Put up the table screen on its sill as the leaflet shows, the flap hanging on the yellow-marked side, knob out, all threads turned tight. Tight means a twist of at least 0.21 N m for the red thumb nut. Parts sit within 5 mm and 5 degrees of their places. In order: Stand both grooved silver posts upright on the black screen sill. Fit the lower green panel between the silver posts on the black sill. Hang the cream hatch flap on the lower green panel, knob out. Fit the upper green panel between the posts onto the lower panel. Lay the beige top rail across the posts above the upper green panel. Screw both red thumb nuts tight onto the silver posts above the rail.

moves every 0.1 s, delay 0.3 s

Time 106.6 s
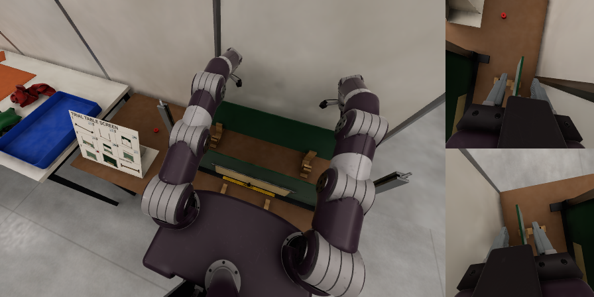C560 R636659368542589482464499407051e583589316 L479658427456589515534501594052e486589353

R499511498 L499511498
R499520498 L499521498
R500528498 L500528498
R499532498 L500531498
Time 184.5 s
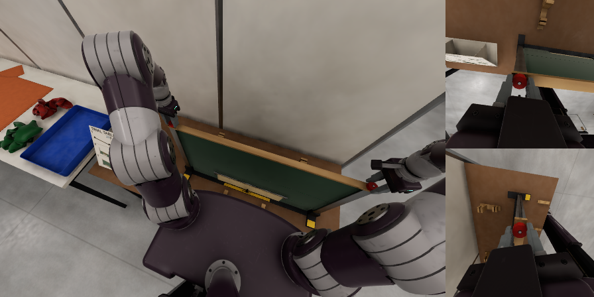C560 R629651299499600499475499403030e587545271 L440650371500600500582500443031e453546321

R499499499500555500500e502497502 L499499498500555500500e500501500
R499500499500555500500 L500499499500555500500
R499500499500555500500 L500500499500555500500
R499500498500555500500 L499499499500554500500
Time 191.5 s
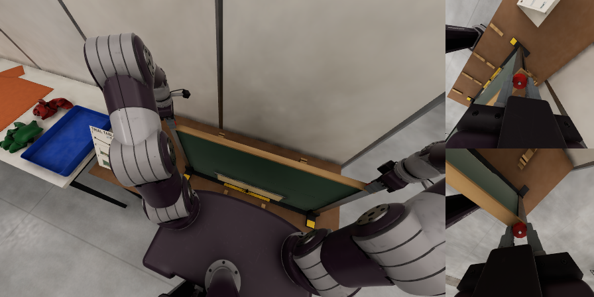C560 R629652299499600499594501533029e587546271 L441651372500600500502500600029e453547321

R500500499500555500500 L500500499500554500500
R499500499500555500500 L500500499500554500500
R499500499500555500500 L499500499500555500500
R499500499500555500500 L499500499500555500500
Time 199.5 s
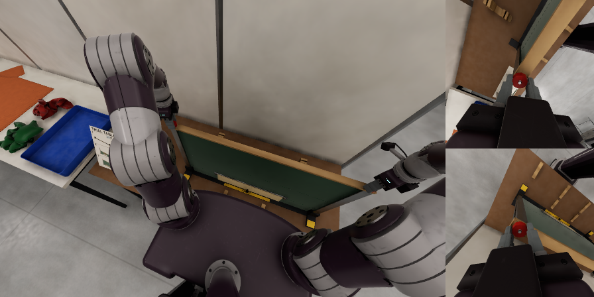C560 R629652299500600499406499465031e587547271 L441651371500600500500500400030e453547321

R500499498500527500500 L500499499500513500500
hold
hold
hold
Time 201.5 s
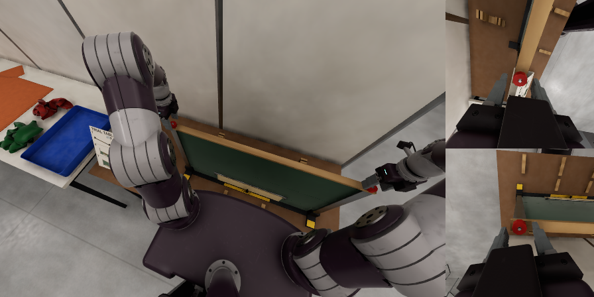C560 R629649299499600498401499512052e586545270 L441648371499600500473500404052e454546319

R481489473507503489500 L497488467513496503500
R482490475507503489500 L497490469512496503500
R487493482505502492500e474490482 L498493478509497503500
R492496490502501495500 L499496487505498502500
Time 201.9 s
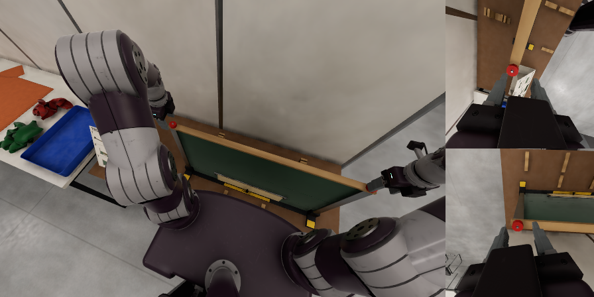C560 R623639292512599506402511516052e569536257 L440638362495599515478514403052e458537298

R497499497501501498500 L500499496
L501500500500500500500
R500499501
hold
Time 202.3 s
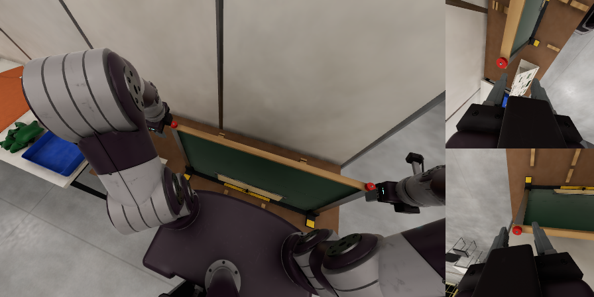C560 R619638286524596513404521520052e561534253 L439637354491596527481525405052e461536290

hold
hold
L499500500
hold
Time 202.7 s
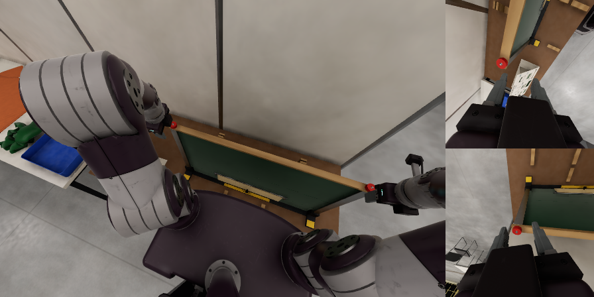C560 R618637285523596513404521520052e560534252 L439637354491596527481525405052e460535288

hold
hold
hold
hold
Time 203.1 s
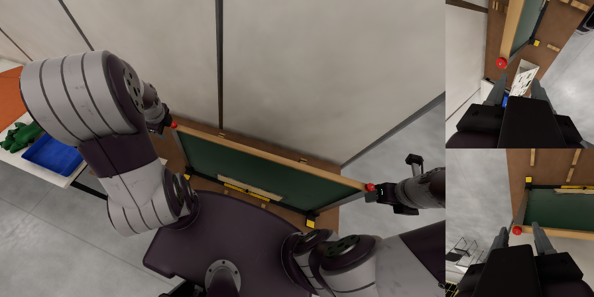C560 R618637285523596513404520520052e560534252 L439637354491596527481525405052e460535289

hold
hold
hold
hold
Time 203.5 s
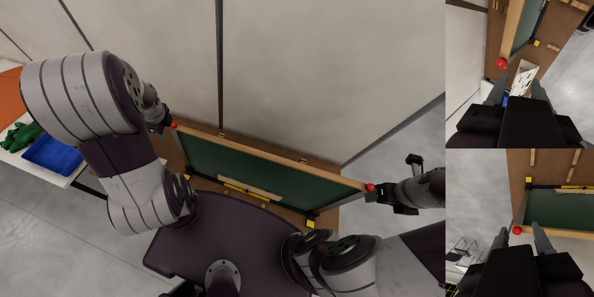C560 R618637285523596513404520520052e560534252 L439637354491596527481525405052e460535289

hold
hold
hold
hold
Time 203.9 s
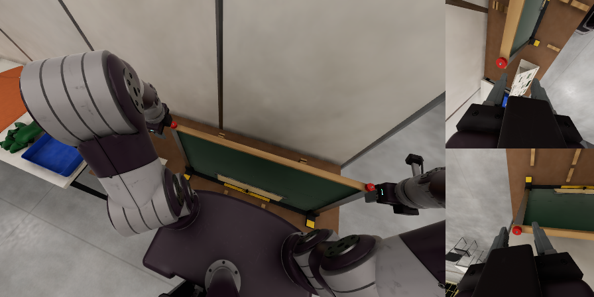C560 R618637285523596513404520520052e560534252 L439637354491596527481525405052e460535289

done
